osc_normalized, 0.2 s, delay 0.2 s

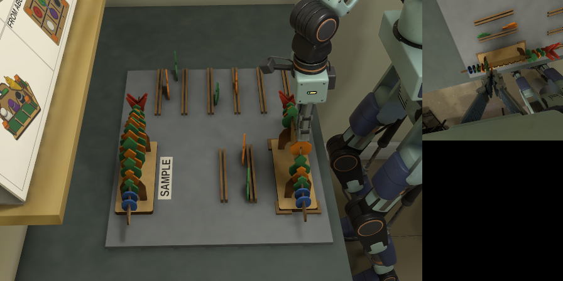R 396 292 212, -3 0 -100, -8 -100 0, 3. Base. Camera 672 1150 1097, -6 -69 -72, -99 10 -1

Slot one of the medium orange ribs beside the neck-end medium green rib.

[0.006, -0.001, -0.029, -0.018, -0.009, 0.000, 1.00, 0.000, 0.000, 0.000]
